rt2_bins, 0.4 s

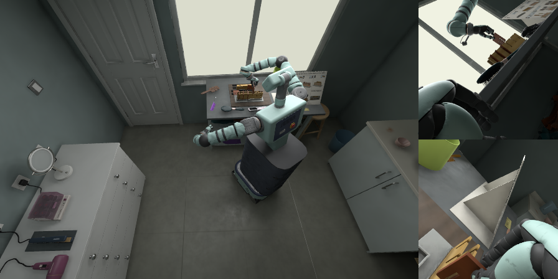R 506 -213 935, -5 -5 -100, -56 -83 7, 0, tips 13 31 104, 14 44 105, 5 38 52. L 463 296 706, 35 -60 -71, -24 68 -69, 18, tips 13 -24 105, 18 -55 105, 3 -55 106. Base. Camera -398 812 1996, 49 -28 -82, -54 -84 -4

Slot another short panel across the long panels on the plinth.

0 128 128 112 128 128 127 253 128 128 128 128 128 128 128 128 128 128 128 128 128 128 128 197 128 128 128 128 128 128 128 128 128 128 128 128
